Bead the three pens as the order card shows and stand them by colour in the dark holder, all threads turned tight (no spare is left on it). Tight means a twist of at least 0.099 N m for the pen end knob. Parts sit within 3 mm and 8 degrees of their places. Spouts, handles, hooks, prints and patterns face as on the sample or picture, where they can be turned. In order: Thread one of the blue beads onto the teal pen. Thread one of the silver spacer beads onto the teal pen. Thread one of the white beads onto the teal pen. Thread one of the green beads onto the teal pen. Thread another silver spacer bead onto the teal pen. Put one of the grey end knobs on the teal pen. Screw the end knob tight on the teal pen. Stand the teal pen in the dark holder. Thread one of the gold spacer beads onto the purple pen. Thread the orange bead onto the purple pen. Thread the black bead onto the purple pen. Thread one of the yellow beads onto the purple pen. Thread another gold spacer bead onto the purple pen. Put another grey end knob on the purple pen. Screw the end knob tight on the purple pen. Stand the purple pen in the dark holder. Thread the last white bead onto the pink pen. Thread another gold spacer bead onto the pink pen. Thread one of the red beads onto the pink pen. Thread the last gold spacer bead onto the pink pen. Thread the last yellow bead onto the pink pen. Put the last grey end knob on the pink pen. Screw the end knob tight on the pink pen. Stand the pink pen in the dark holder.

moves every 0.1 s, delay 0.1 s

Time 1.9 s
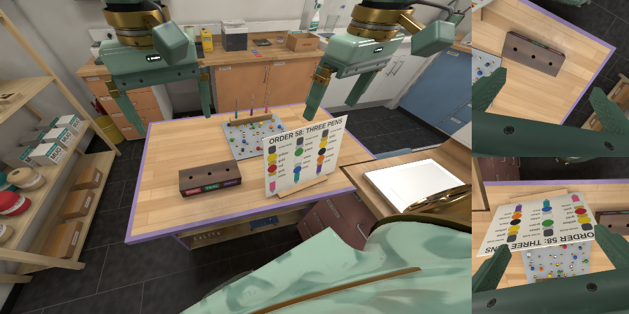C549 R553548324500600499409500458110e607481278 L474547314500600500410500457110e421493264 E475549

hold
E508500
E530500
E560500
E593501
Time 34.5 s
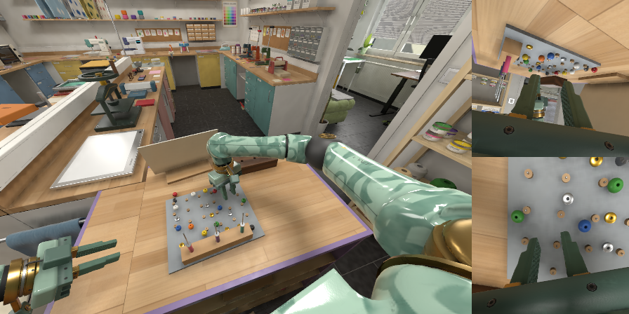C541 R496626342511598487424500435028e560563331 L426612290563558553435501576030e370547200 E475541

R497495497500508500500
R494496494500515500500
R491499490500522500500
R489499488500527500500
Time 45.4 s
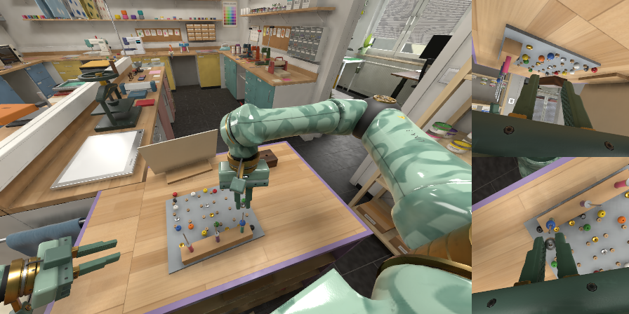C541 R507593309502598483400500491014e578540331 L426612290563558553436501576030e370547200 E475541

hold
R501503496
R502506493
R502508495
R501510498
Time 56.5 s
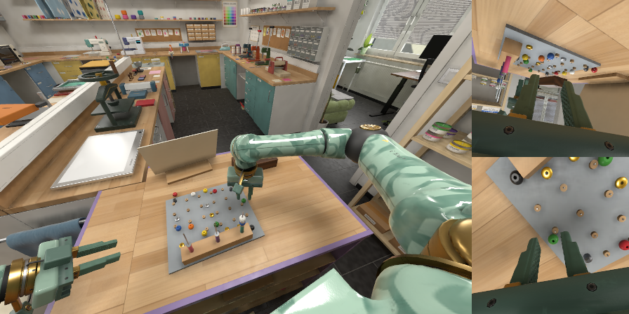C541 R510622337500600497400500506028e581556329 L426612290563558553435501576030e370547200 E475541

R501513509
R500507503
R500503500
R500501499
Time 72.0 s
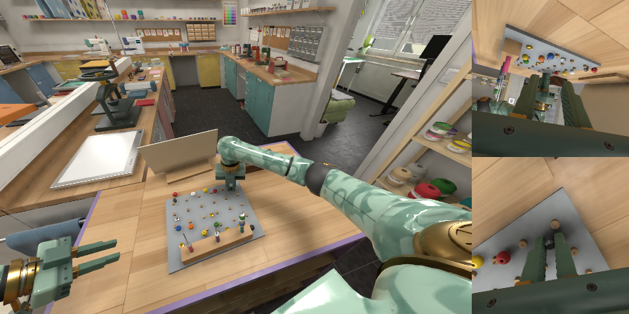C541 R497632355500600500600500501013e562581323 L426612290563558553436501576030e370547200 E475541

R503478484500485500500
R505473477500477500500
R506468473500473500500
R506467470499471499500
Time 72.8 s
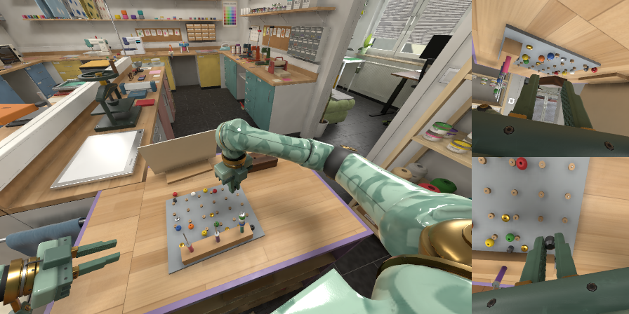C541 R501607334500600500575500566013e572570327 L426612290563557552436501576030e370547200 E475541

R506468469500471500500
R506472467500470499500
R507477465499470499500e501479506
R507484465499473500500e501484504
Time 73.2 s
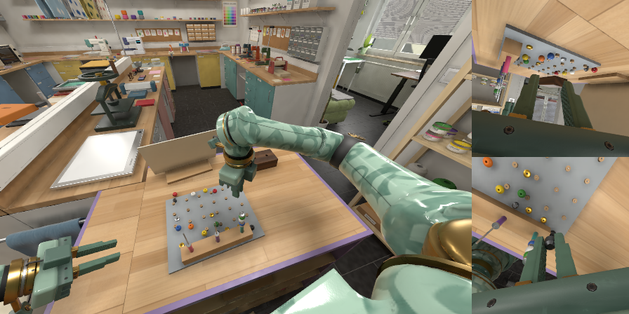C541 R504595320500600501539499592013e573562330 L426612290563557552436501576030e370547200 E475541

R507492469499478500500
R505497477499484500500
R503501485499490500500
R501503492499495500500
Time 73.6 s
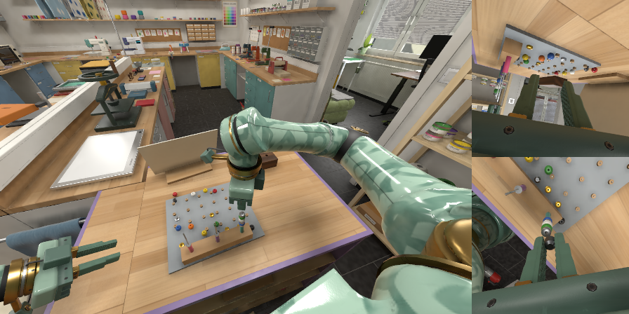C541 R507592309500600500511500599013e573558331 L426612290563558553436501576030e370547200 E475541

R500503498
R500502500
hold
hold
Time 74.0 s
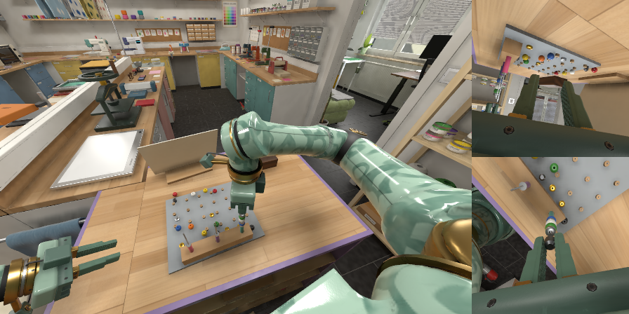C541 R507593308500600500509500600013e573559330 L426612290563558553436501576030e370547200 E475541

hold
R501504500
R501508500
R501510500
R501510500
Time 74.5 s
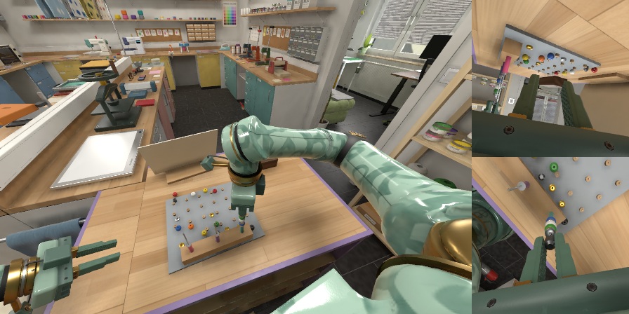C541 R507595308500600500509500600013e573561330 L426612290563558553435501576030e370547200 E475541

R500509500
R500506500
R502505500
R503504500
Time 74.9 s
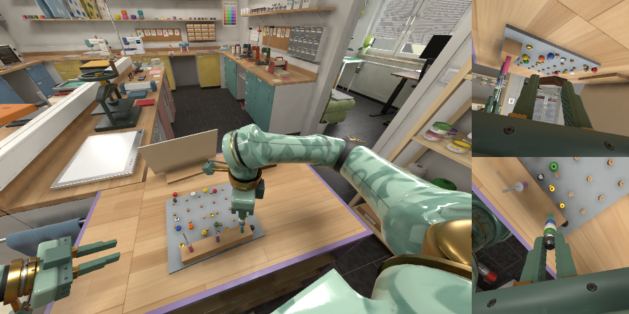C541 R507599308500600500509500600013e574564329 L426612290563558553435501576030e370547200 E475541

hold
R501501499500503500500
R500501500500522499500
R500501500500543499500e501489503
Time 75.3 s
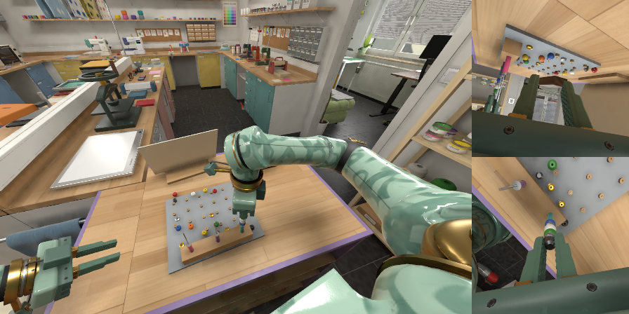C541 R508599308500600500515500599013e575565328 L426612290563558553435501576030e370547200 E475541

R500501500500553500500
R501501499500555500500
R501501500500555500500
R500501500500555500500e502485503
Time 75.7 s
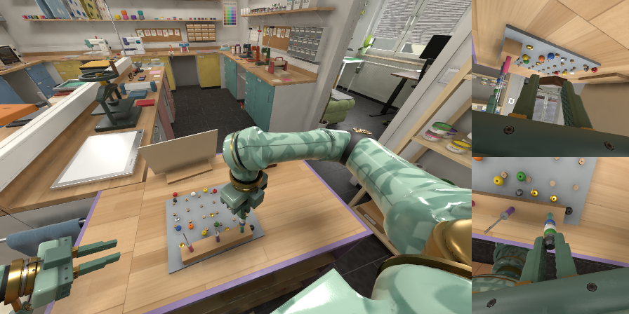C541 R508600308500600500579500561013e576559330 L426612291563557553435501576030e370547201 E475541

R500500500500555500500
R500500500500555500500
R500500500500554500500e499488501
R500500500500554500500
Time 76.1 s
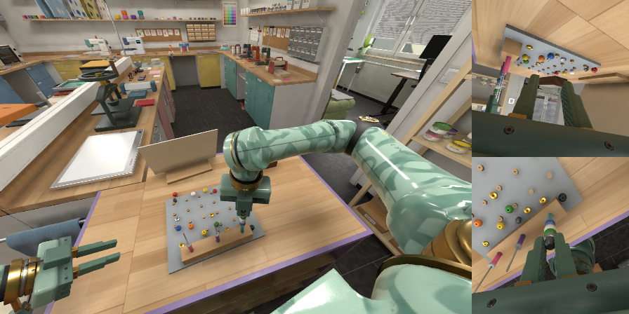C541 R508599308500600500599500483013e577552331 L426612290563558553436501576030e370547200 E475541

R500500500500554500500
R501500500500550500500
R500500500500532500500
hold
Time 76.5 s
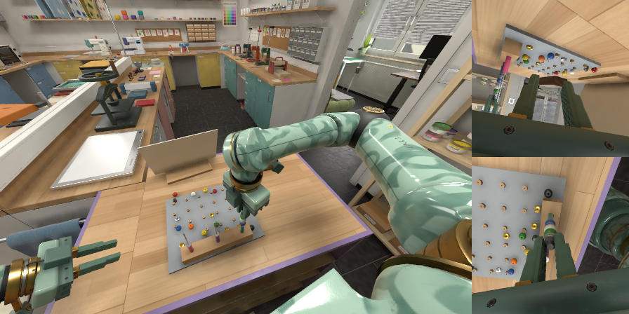C541 R508600308500600500561500421013e577546332 L426612291563557553435501576030e370547201 E475541

hold
R501500500500500500500
R501499500
R500493500
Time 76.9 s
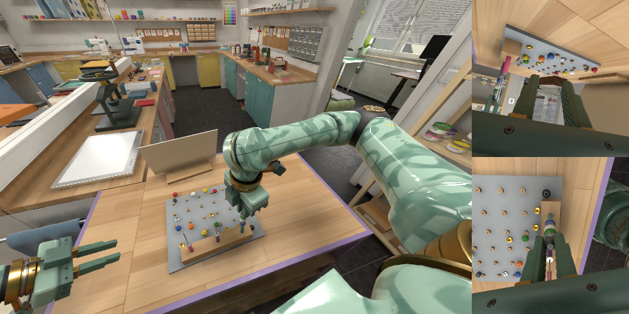C541 R508600308500600500557500418013e577545332 L426612291563558553436501576030e370547201 E475541

R500485499
R500476499
R500471500500499500500
R501478504500494500500
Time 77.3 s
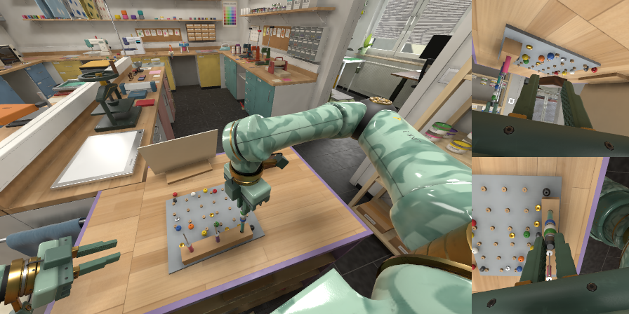C541 R508592308500600500558500418013e577541332 L426612291563557553436501576030e370547200 E475541

R503489509500488500500
R505496516500479499500
R505498522500472500500e510514498
R506498524500469500500
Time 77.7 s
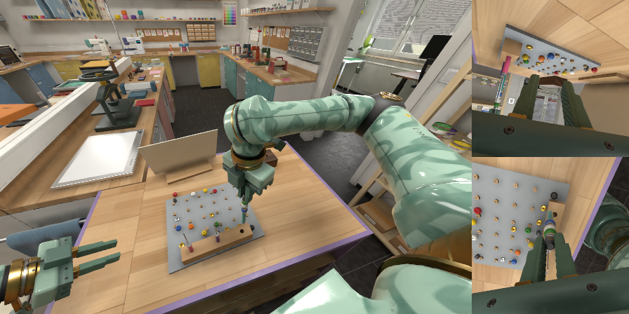C541 R509587313500600500576500435013e579538331 L426612290563558553435501576030e370547200 E475541

R506499524501469500500 L501499501
R506498524501468500500 L508498506
R506499523501468500500 L516498512
R507499524500467500500 L527496522500499500500
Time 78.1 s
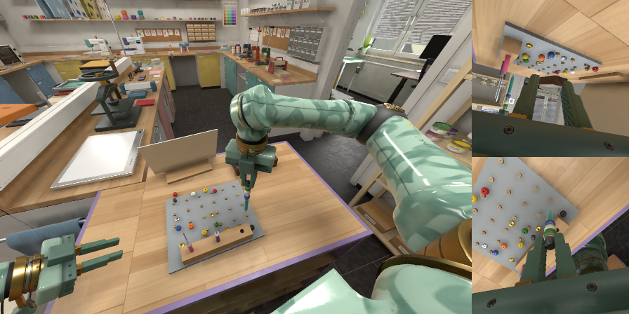C541 R512586324500600500597500476013e582544330 L428611292563557553436500576030e370547202 E475541

R507499524500468500500 L535495529
R506498525501468500500 L540494533500498500500
R506498524501468500500 L541494533
R506499523500468500500e498513499 L541493532
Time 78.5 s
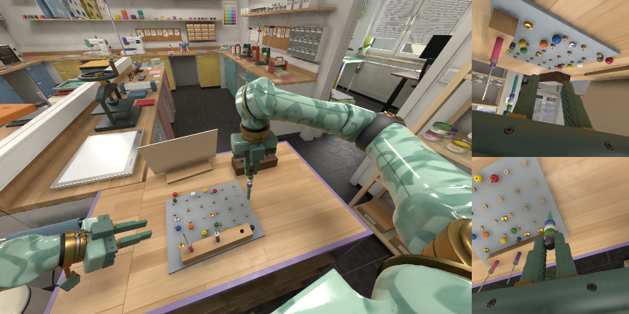C541 R514586335500600500597500525013e584548329 L443609305562557554434501575030e371542222 E475541

R506499523500468500500e498514499 L540494532500498500500e535464566
R506499524501467500500e498508499 L540494534e539473559
R505498523501468500500e498503500 L539494534500498501500e539482549
R502498521500468500500e496501501 L540494533e538489542
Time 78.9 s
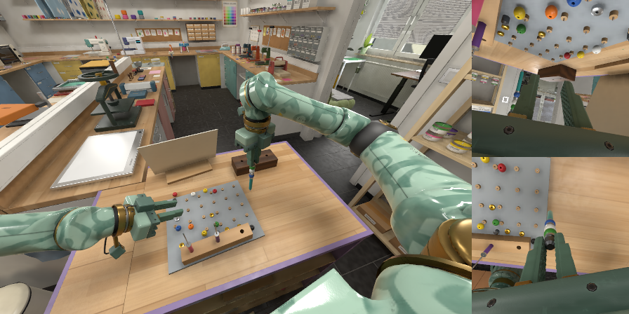C541 R516586345501600500574500567013e583553329 L461607320561557555433500574030e385528250 E475541

R498498521500468500500e492500503 L541494533501498500500e540492536
R494498520501468501500e489498504 L541493534
R491499518501468501500e486501504 L541493533500498500500
R487500516501468500500e482501505 L541493533
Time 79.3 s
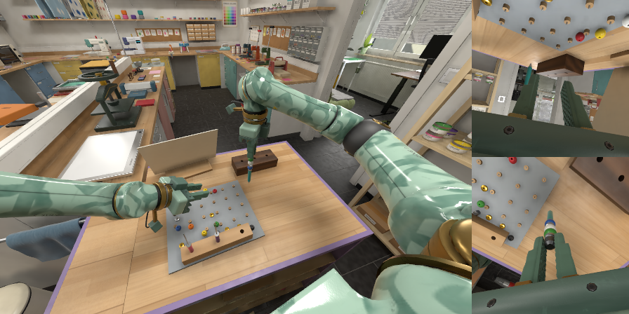C541 R515585354500600500535500594013e580552330 L478604335559557557431500573030e402525266 E475541

R485500514500470500500e480502505 L541494533500499500500
R486500510500477500500 L539496532500498500500
R490500507501484500500 L536498530
R495501503501491501500 L528502523
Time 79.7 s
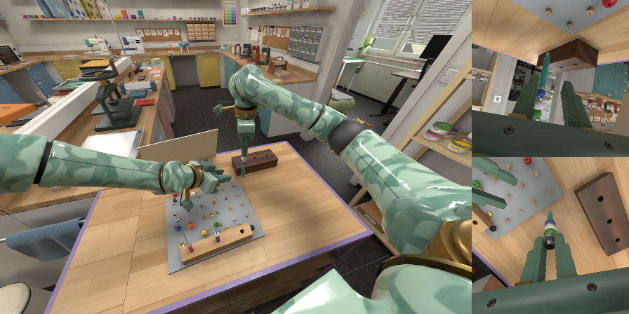C541 R509585360501600500496500600013e572553332 L496602349558557558430499571030e422524276 E475541

R499502500 L518505515
R500502499500500500500 L508504508
hold
hold
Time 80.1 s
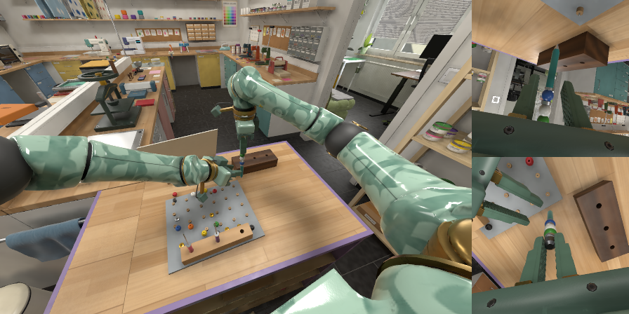C541 R508586360500600500491500600013e571555332 L503604355558557558430499571030e431529280 E475541

L500500499
L501501500
R500499500 L505505505
L510509510
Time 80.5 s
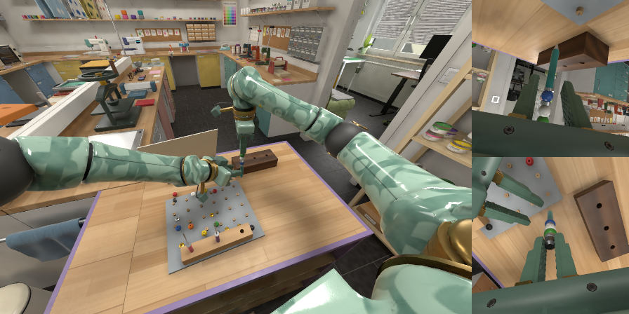C541 R508586360500600500491500600013e571555332 L503604355558557558429499571030e431529280 E475541

L513511513
L512511514
L510509511
L508507507
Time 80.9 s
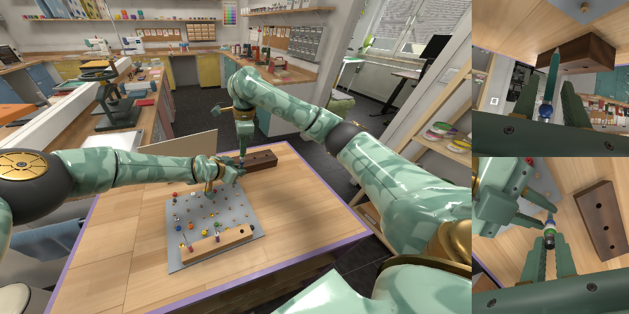C541 R508586361500600500491500600013e570555332 L508609361558557558430500571030e437537282 E475541

L504503503
hold
hold
hold
L500500500500500500470
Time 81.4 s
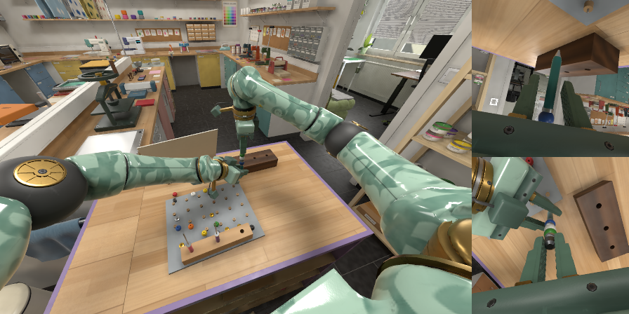C541 R508586361500600500491500600013e570555332 L510610362558557558430499571030e440540282 E475541

hold
hold
L500499499
R500499499500503500500
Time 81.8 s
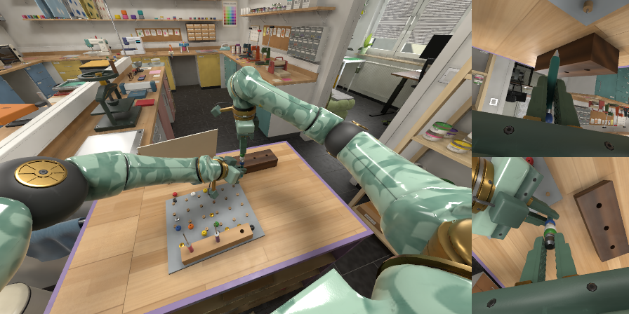C541 R508586361500600500491500600013e570555332 L510611363558557558429499571010e440541282 E475541

R500499499500521500500
R500499500500541500500
R500499500500551500500
R500499500501552500500
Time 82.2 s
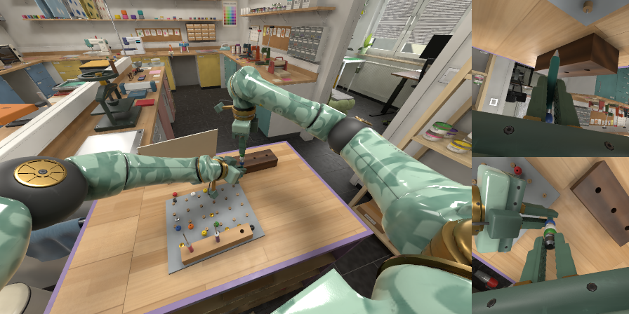C541 R508586360500600499532500595013e571552332 L510611363558558558430500571010e440540282 E475541

R500499500501552500500
R500499500500552500500
R500499500500552500500
R500499500501552500500
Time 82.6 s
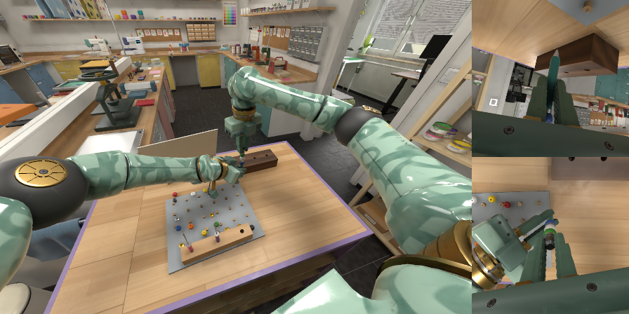C541 R508586360500600499589500545013e573546332 L510611363558558558429500571010e440540282 E475541

R500498500501552500500 L500499499
R500498500500552500500
R500499500500552500500
R500499500500552500500
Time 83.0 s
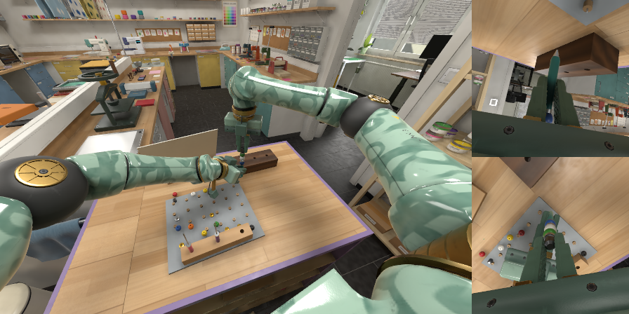C541 R508586360500600499595500469013e574540332 L510610363558558558430499571010e440540282 E475541

R500498500500552500500
R500498500501552500500
R500499499501551500500
R500499499500552500500
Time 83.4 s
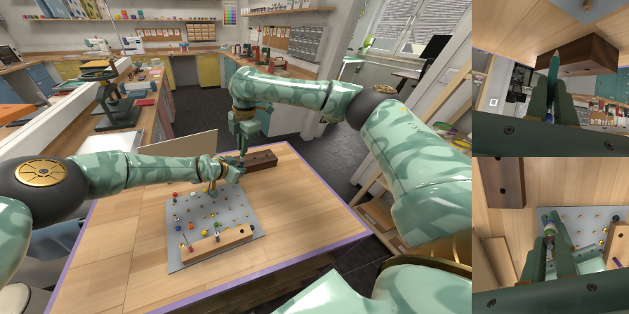C541 R508586360500600500546500411013e575535332 L510610363558558558430499571010e440540282 E475541

R499499500500552500500
R499498500500552500500
R500498500500553500500
R500498499500552500500
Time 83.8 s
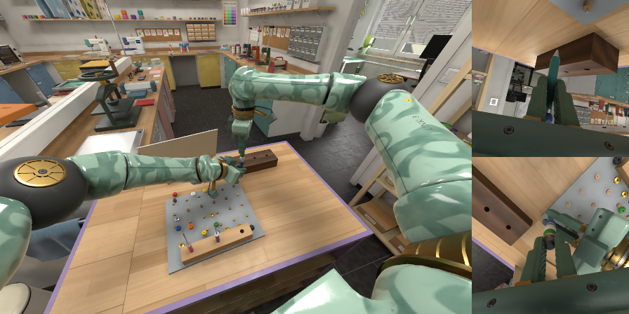C541 R508586360500600500470500405013e575530331 L510610363558557558430499571010e440540282 E475541

R500498499500552500500
R500499499500552500500
R499499500500552501500
R499498500501552500500
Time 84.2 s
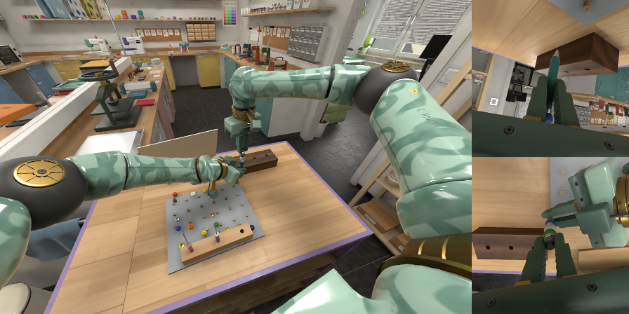C541 R508586361500600500411500454013e574525331 L510610363558557558430499571010e439540282 E475541

R500498499500552500500
R499498499500552501500
R499499499500553501500
R499498499500548500500
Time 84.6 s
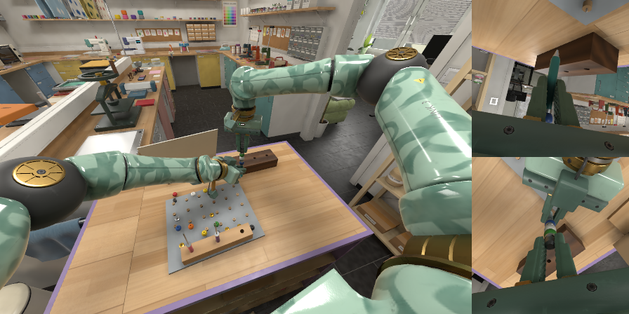C541 R508586361500600500405500530013e573519330 L509610363558557558429499571010e439541282 E475541

R499498499500530500500
hold
hold
hold
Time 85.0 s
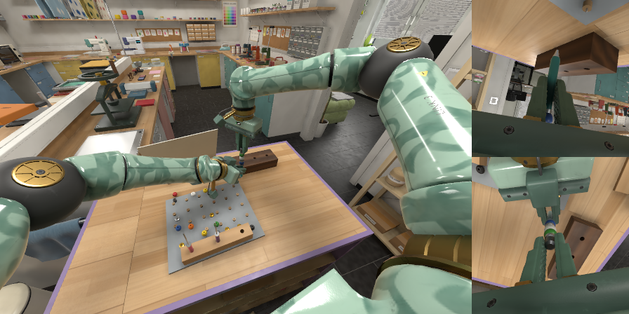C541 R508586361501600500422501562013e571516329 L509610363558557558429500571010e439541282 E475541

R499499499500500501510
R499499499500500501508
hold
hold
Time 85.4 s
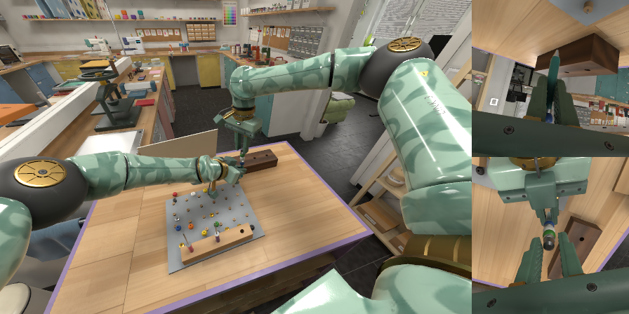C541 R508586360500600500422500562021e571516329 L510611362558557558430499571010e439541282 E475541

R500500500501487500500
R500499500501466500500
R501499499500452500500
R501500499500447500500
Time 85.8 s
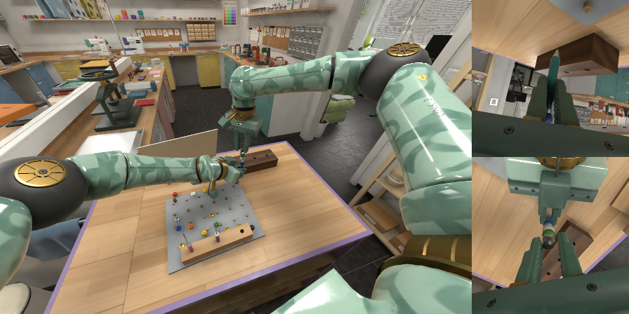C541 R508586361500600500406500534021e572518329 L510611363558557558430499571010e440540282 E475541

R501500500500446500500
R500500499500446499500
R500500499501446499500e501509503
R500500499501447500500
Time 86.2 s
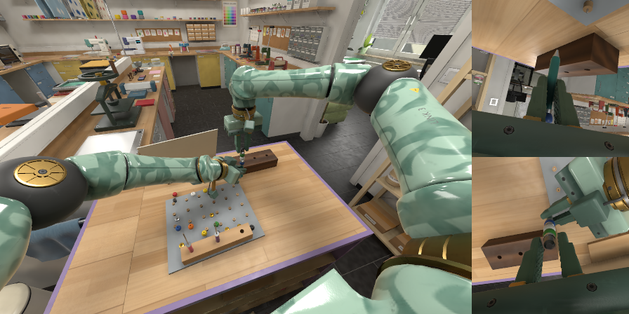C541 R508586360500600500411500455021e574524330 L510611363558557558430499571010e440540282 E475541

R500499499500447500500
R501500500500446500500
R500500500500446500500
R500500499500447500500
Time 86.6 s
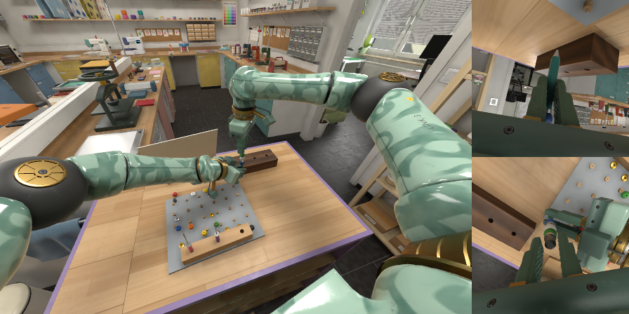C541 R508586361500600500470500405021e575529331 L510611363558557558430499571010e440541282 E475541

R500499499500446500500
R501499500501446500500
R501500500501447500500
R500500499500447500500
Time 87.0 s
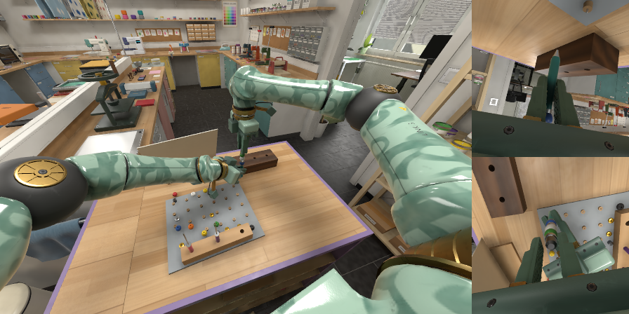C541 R508586361500600500548500412021e575535332 L510611363558557558430499571010e440541282 E475541

R500500499500446500500
R500500499500447500500
R500500499501447500500
R500499499501446500500
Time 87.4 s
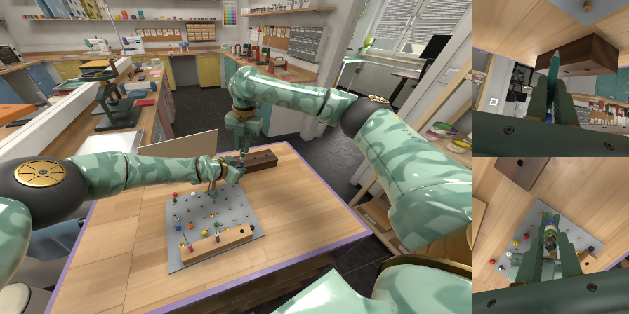C541 R508586361500600499596500473021e574540332 L510611363558557558430499571010e440541282 E475541

R500499499500446500500
R500500500500447500500
R501500500500447500500
R501500499500446500500
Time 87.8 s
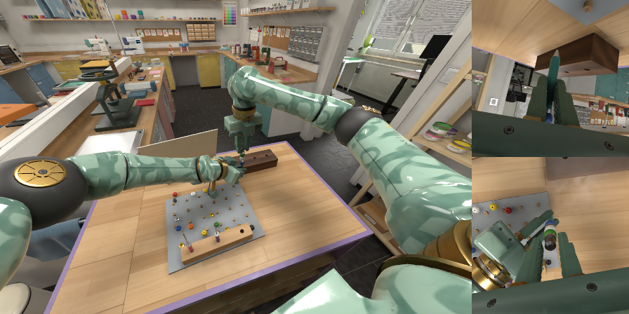C541 R508586361500600500586500551021e573546332 L510611363558557558430499571010e440541282 E475541

R500500499500446500500
R500500499501447500500
R500500499500459500500
R500499500500480500500
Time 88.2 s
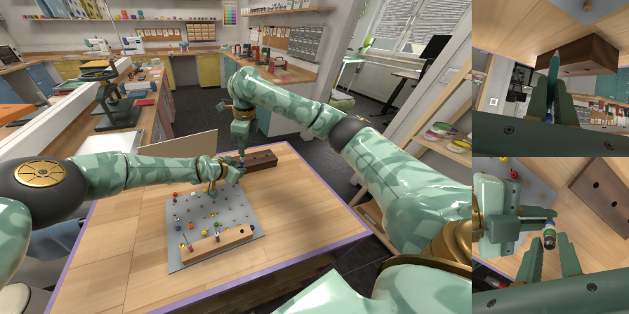C541 R508586360500600500524500597021e572552332 L510611363558557558430499571010e440541282 E475541

R500499500
hold
R500500499500501500479
hold
